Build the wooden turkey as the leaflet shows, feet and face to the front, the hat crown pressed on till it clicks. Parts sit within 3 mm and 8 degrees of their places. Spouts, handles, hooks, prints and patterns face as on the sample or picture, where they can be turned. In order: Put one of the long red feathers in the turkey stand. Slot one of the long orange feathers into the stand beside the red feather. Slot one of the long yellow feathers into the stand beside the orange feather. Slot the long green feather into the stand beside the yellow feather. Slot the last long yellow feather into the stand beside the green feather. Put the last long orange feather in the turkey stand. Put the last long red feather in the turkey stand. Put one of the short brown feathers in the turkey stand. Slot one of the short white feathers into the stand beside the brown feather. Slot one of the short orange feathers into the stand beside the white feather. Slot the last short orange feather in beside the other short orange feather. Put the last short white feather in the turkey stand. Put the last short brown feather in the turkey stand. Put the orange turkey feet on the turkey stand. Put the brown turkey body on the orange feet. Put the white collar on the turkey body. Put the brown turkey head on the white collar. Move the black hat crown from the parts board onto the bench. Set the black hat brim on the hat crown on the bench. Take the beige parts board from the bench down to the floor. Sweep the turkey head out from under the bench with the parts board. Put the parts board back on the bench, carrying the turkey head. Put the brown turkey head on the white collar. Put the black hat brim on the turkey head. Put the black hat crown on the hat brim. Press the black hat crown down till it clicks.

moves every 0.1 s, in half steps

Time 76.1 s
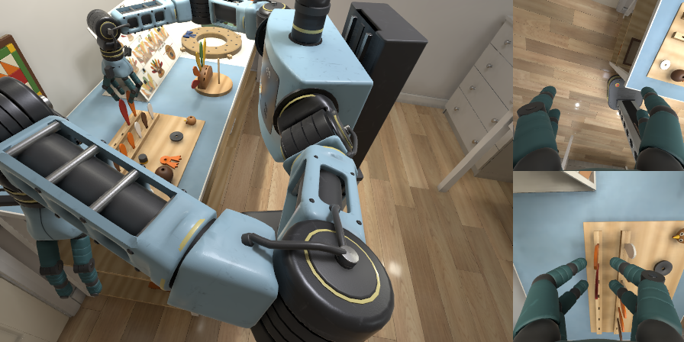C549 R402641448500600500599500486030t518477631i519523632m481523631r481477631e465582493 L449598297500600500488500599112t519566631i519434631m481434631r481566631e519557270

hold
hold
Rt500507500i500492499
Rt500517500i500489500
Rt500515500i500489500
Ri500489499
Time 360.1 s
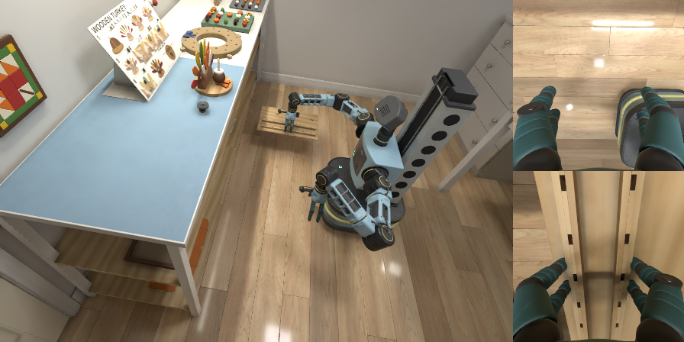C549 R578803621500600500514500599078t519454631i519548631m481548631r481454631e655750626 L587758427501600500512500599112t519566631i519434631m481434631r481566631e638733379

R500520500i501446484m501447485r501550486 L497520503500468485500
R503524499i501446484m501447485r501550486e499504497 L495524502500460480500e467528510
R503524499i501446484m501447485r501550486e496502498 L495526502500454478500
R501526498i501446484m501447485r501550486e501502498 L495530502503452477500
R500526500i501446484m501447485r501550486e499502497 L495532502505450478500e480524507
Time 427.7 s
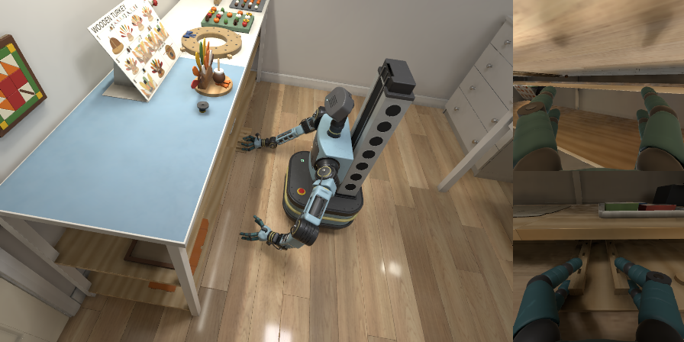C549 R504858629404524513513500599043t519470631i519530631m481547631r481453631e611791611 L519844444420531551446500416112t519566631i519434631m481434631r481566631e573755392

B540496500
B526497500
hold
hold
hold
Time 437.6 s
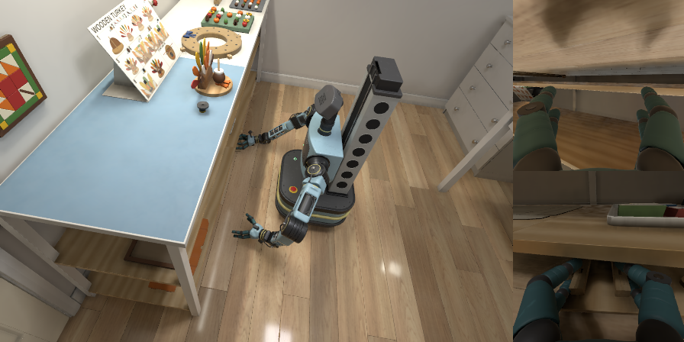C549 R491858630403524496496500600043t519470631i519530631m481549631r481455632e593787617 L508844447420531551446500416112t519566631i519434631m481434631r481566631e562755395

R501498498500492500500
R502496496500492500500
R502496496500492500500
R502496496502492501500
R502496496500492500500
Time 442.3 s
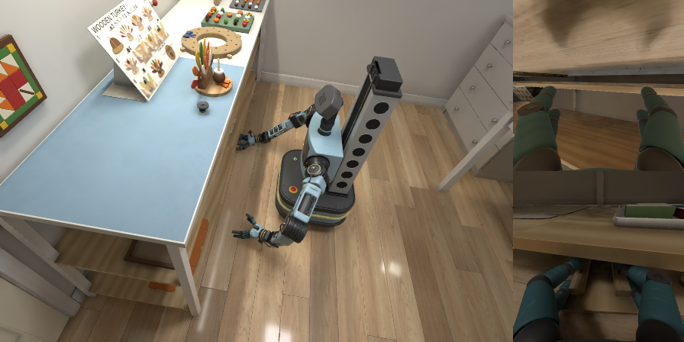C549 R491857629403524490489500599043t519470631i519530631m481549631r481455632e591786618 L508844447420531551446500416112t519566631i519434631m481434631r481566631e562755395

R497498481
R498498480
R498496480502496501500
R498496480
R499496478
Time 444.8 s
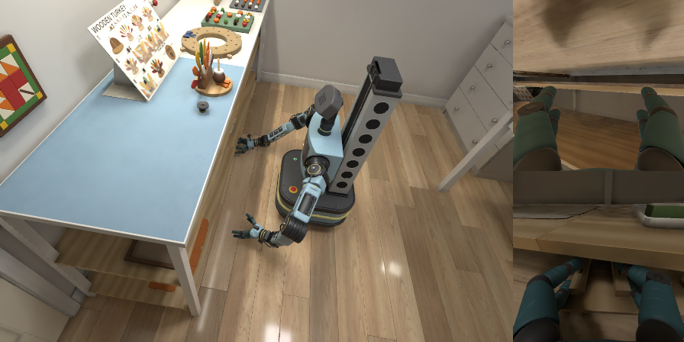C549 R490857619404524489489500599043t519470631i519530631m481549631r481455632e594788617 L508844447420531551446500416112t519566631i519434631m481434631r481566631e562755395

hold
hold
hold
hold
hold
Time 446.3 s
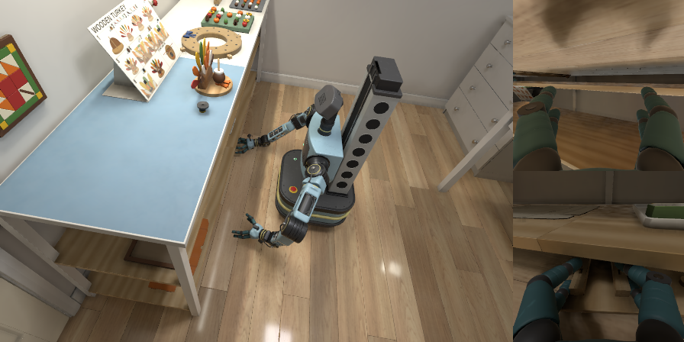C549 R490857618404524488488500599043t519470631i519530631m481549631r481455632e594788617 L508844447420531551446500416112t519566631i519434631m481434631r481566631e562755395

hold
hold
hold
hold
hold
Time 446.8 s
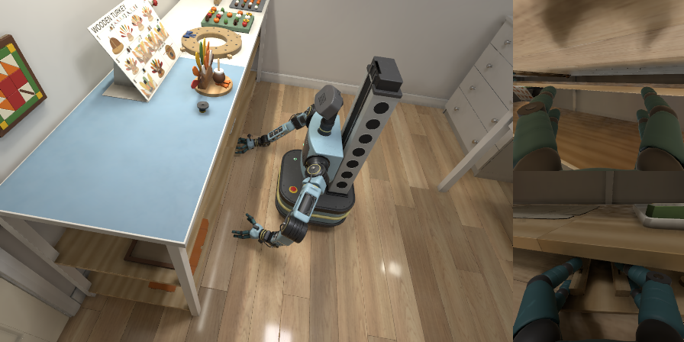C549 R490857618404524488488500599043t519470631i519530631m481549631r481455632e594788617 L508844447420531551446500416112t519566631i519434631m481434631r481566631e562755395

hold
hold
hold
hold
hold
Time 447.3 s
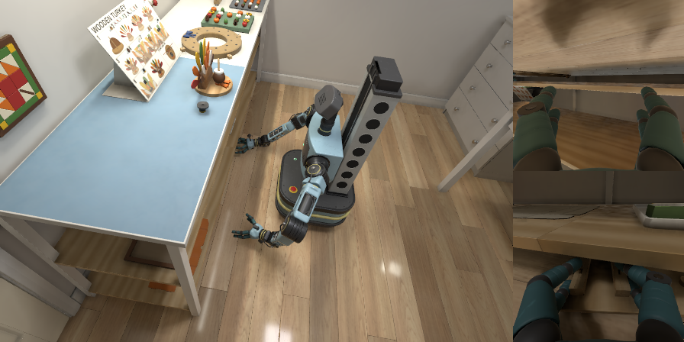C549 R490857618404524488488500599043t519470631i519530631m481549631r481455632e594788617 L508844447420531551446500416112t519566631i519434631m481434631r481566631e562755395

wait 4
R501498498502498501500
R502498496
R500498494502496501500
R501498492500494500500
R502496490
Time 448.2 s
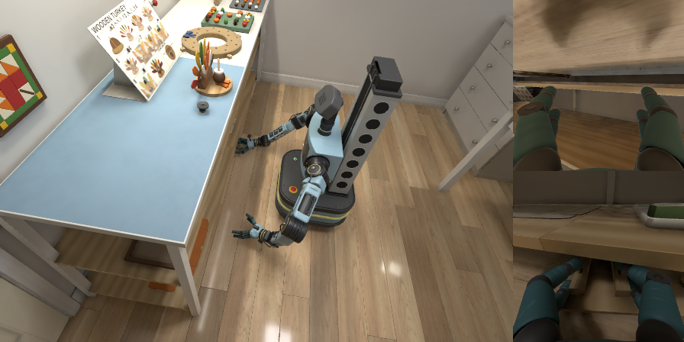C549 R490857618404524487487500599043t519470631i519530631m481549631r481455632e594788617 L508844447420531551446500416112t519566631i519434631m481434631r481566631e562755395

R502496490500494500500
R502496490502494501500
R502498490501492503500
R502498490
R500496489500490500500
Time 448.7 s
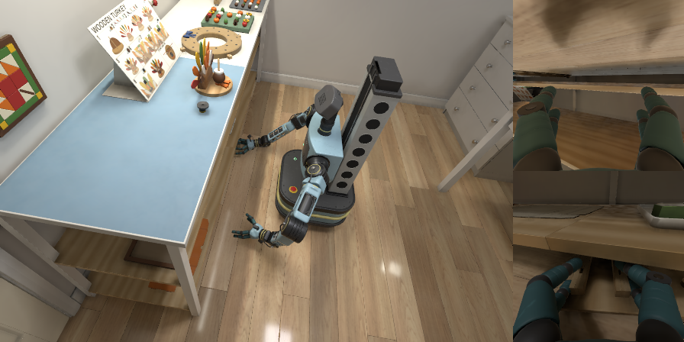C549 R490858616404523485485500599043t519470631i519530631m481549631r481455632e594788617 L508844447420531551446500416112t519566631i519434631m481434631r481566631e562755395

R500496489500490500500
R500496489
R502496490500490500500
R502496490500488500500
R502496490
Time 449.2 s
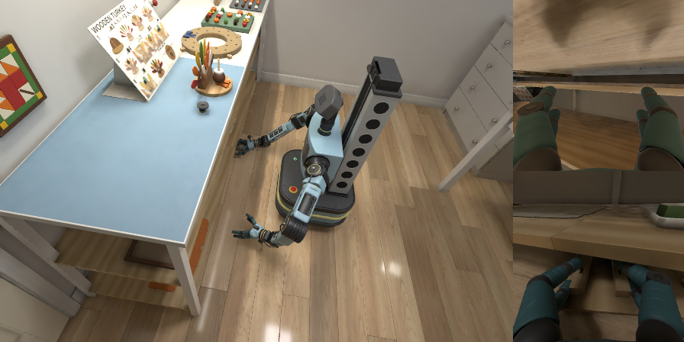C549 R490858615404524483483500599043t519470631i519530631m481549631r481455632e593787618 L508844447420531551446500416112t519566631i519434631m481434631r481566631e562755395

R503496488502488501500
R501496487
R501496487502488501500
hold
hold
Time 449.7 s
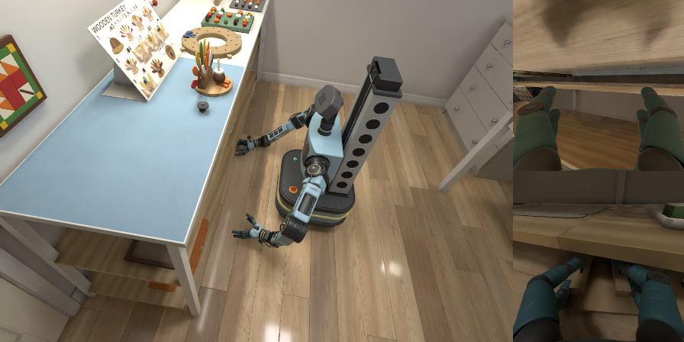C549 R490858613405524481480500598043t519470631i519530631m481549631r481455632e593787618 L508844447420531551446500416112t519566631i519434631m481434631r481566631e562755395

hold
hold
hold
hold
hold
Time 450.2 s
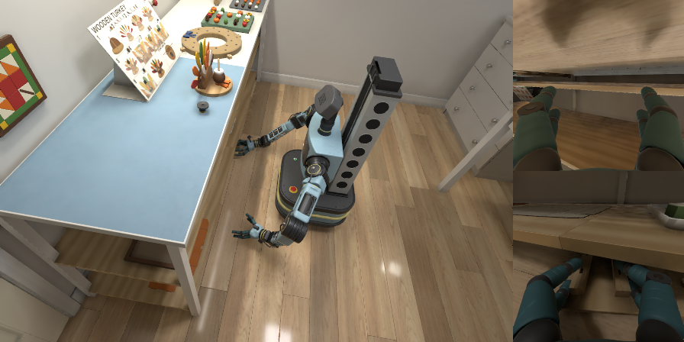C549 R490858613405524480479500598043t519470631i519530631m481549631r481455632e593787618 L508844447420531551446500416112t519566631i519434631m481434631r481566631e562755395

hold
hold
hold
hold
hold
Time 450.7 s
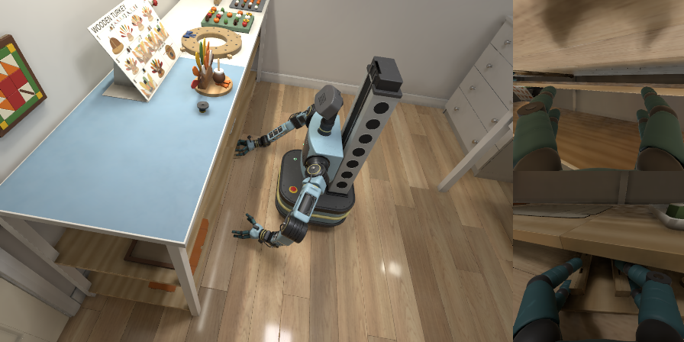C549 R491858613405524479478500598043t519470631i519530631m481549631r481455632e592787618 L508844447420531551446500416112t519566631i519434631m481434631r481566631e562755395

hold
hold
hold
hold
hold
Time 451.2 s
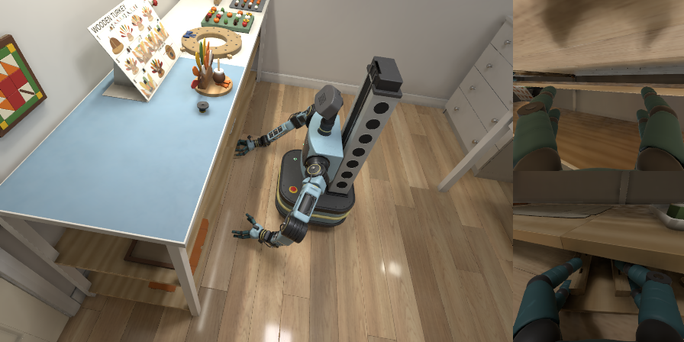C549 R491857613405524478478500597043t519470631i519530631m481549631r481455632e592787618 L508844447420531551446500416112t519566631i519434631m481434631r481566631e562755395

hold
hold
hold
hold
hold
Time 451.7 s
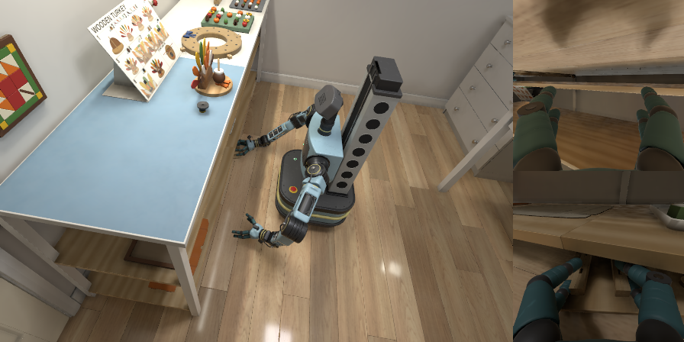C549 R491857613405524478477500597043t519470631i519530631m481549631r481455632e592786618 L508844447420531551446500416112t519566631i519434631m481434631r481566631e562755395

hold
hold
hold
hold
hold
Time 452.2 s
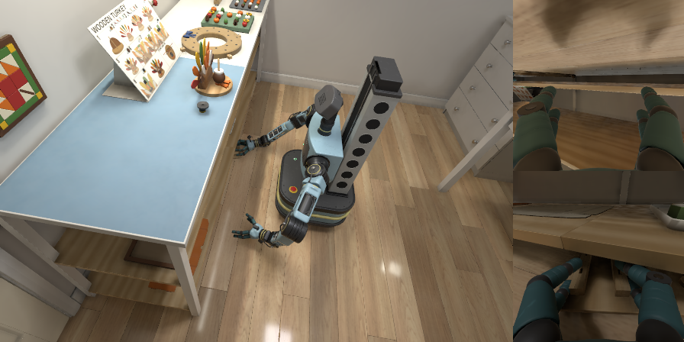C549 R491857613406524478477500597043t519470631i519530631m481549631r481455632e592786618 L508844447420531551446500416112t519566631i519434631m481434631r481566631e562755395

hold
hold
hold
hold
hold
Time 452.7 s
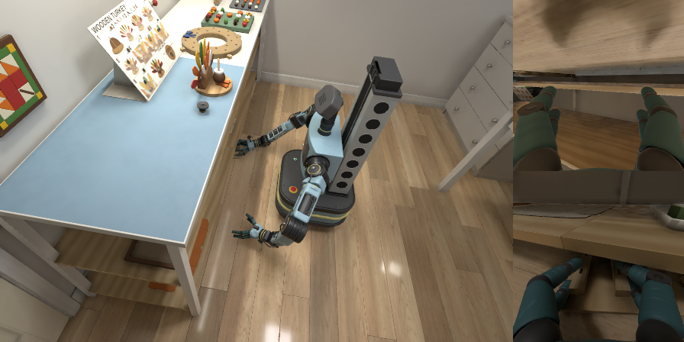C549 R491857613406524478477500597043t519470631i519530631m481549631r481455632e592786618 L508844447420531551446500416112t519566631i519434631m481434631r481566631e562755395

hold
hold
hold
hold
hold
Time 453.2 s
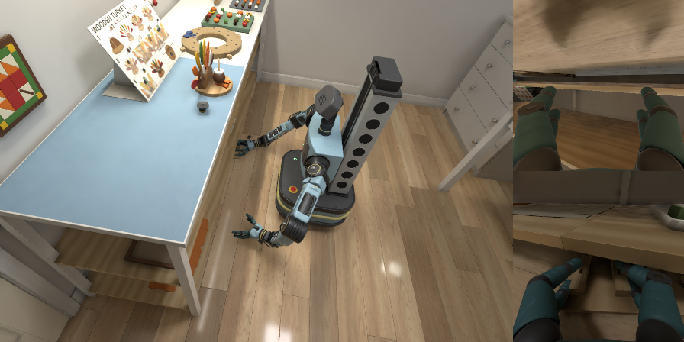C549 R491857613406524477477500597043t519470631i519530631m481549631r481455632e592786618 L508844447420531551446500416112t519566631i519434631m481434631r481566631e562755395

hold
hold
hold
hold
R502498496
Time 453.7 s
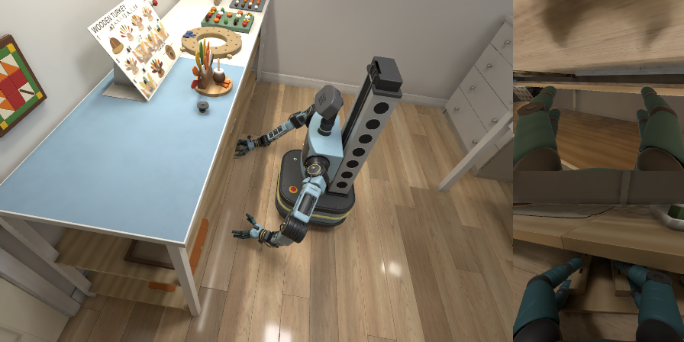C549 R491857613406524477477500597043t519470631i519530631m481549631r481455632e592786618 L508844447420531551446500416112t519566631i519434631m481434631r481566631e562755395

R500498494500498500500
R500498489500496500500
R500498489
R501496487
R501496487501494503500
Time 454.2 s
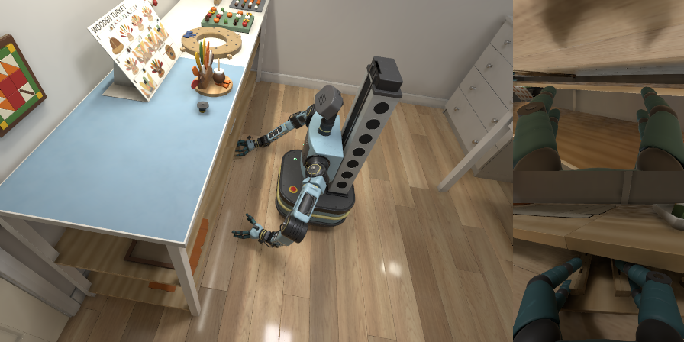C549 R491857611406524477476500597043t519470631i519530631m481549631r481455632e592786618 L508844447420531551446500416112t519566631i519434631m481434631r481566631e562755395

R501496487
R501498487
R502496486500494500500
R502496486500492500500
R501496487
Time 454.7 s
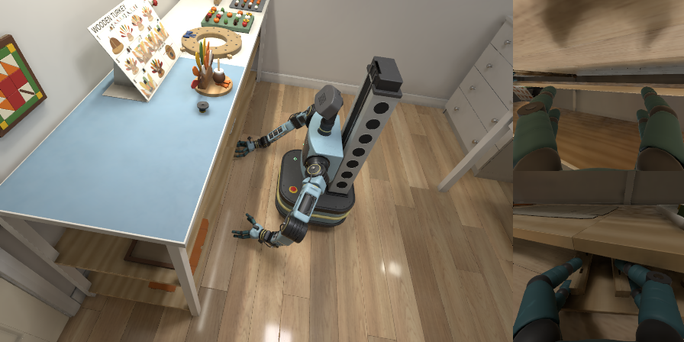C549 R491857609406523476475500597043t519470631i519530631m481549631r481455632e593787618 L508844447420531551446500416112t519566631i519434631m481434631r481566631e562755395

R501498487500490500500
R500498485
R500496485502490501500e487492505
R502496486502490501500
R502496486
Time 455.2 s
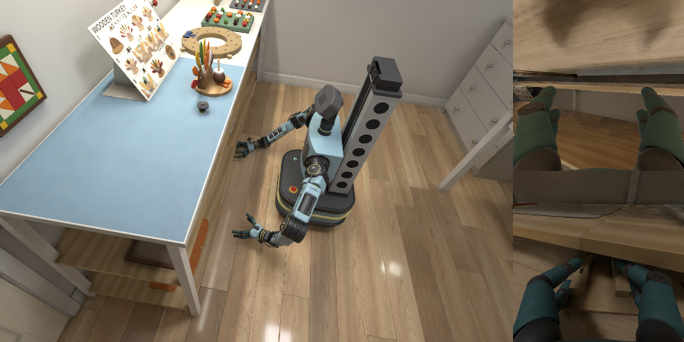C549 R491858607406524474473500596043t519470631i519530631m481549631r481455632e592786618 L508844447420531551446500416112t519566631i519434631m481434631r481566631e562755395

R502496486500490500500
R502496486500490500500
R502496486500490500500
R502496486500490500500
hold
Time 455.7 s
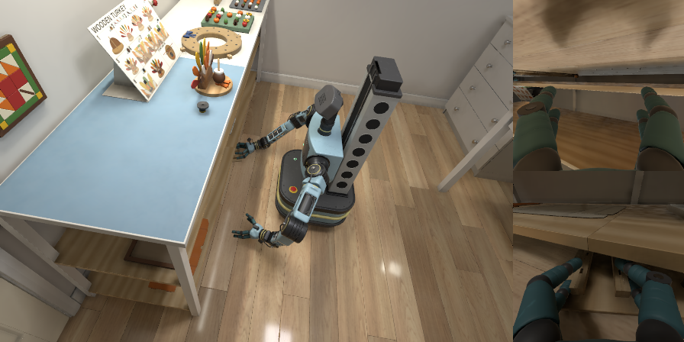C549 R491858604407524472471500596043t519470631i519530631m481549631r481455632e592786618 L508844447420531551446500416112t519566631i519434631m481434631r481566631e562755395

hold
hold
R501496498501492503500
R501496498
hold
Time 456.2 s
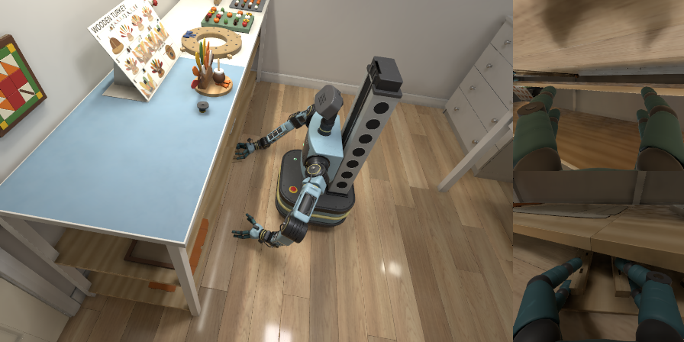C549 R491858604407524471470500595043t519470631i519530631m481549631r481455632e591786618 L508844447420531551446500416112t519566631i519434631m481434631r481566631e562755395

hold
R501496498500494500500
hold
hold
hold
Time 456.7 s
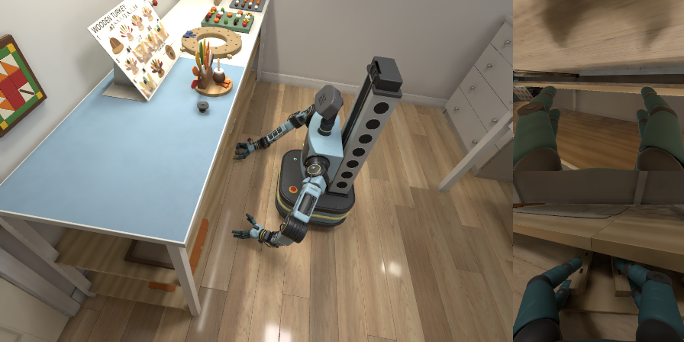C549 R491858604408524470469500595043t519470631i519530631m481549631r481455632e591786618 L508844447420531551446500416112t519566631i519434631m481434631r481566631e562755395

hold
hold
hold
hold
hold
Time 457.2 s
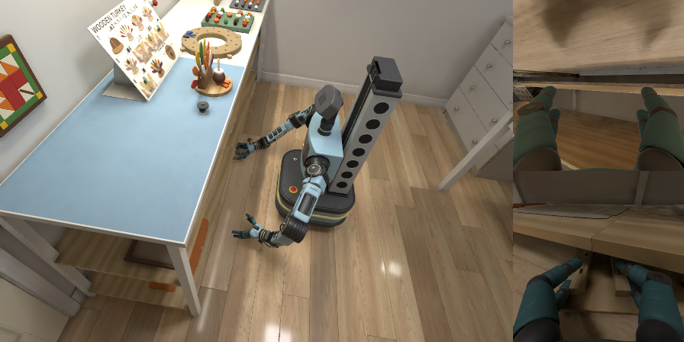C549 R491857604408524469468500595043t519470631i519530631m481549631r481455632e591786618 L508844447420531551446500416112t519566631i519434631m481434631r481566631e562755395

hold
hold
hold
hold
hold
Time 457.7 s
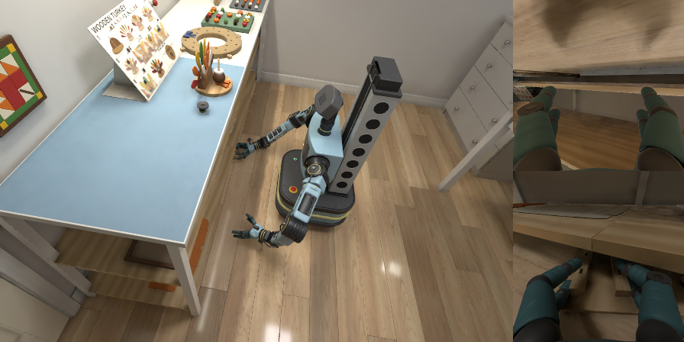C549 R491857603408524469468500595043t519470631i519530631m481549631r481455632e591786618 L508844447420531551446500416112t519566631i519434631m481434631r481566631e562755395

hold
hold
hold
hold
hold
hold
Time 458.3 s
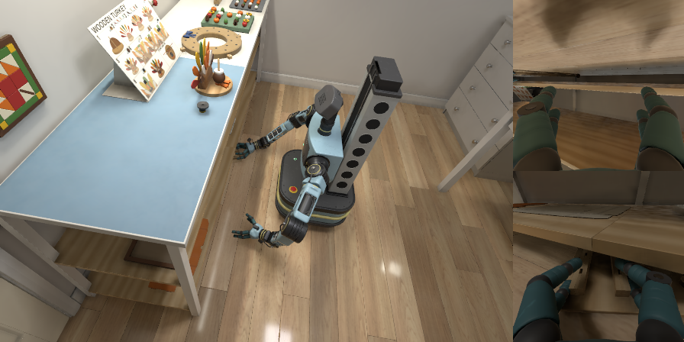C549 R491857603408524469468500595043t519470631i519530631m481549631r481455632e591786618 L508844447420531551446500416112t519566631i519434631m481434631r481566631e562755395

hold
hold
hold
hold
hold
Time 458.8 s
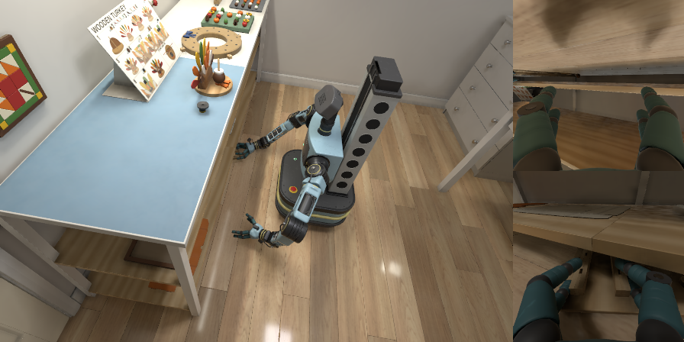C549 R491857603408524468468500595043t519470631i519530631m481549631r481455632e591786619 L508844447420531551446500416112t519566631i519434631m481434631r481566631e562755395

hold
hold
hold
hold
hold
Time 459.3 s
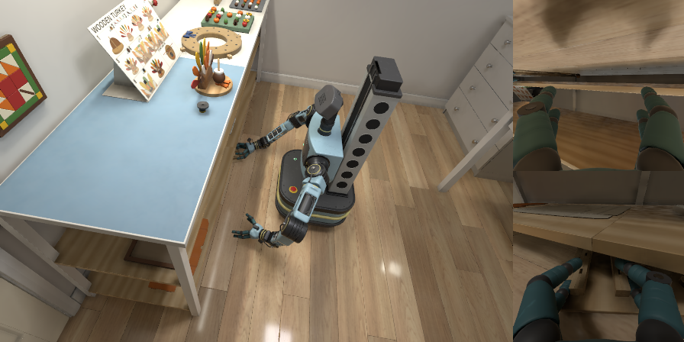C549 R491857603408524468467500595043t519470631i519530631m481549631r481455632e591786619 L508844447420531551446500416112t519566631i519434631m481434631r481566631e562755395

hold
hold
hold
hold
R495498487502504501500
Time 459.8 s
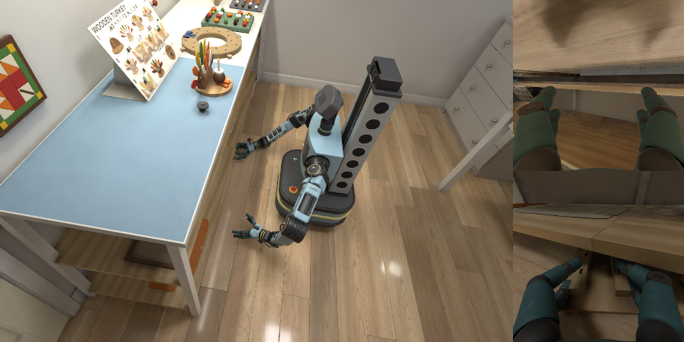C549 R491857603408524468467500595043t519470631i519530631m481549631r481455632e591786619 L508844447420531551446500416112t519566631i519434631m481434631r481566631e562755395

R491498475502510501500
R488498462500514500500
R485496459500516500500
R485496459500516500500
R486496461502516501500
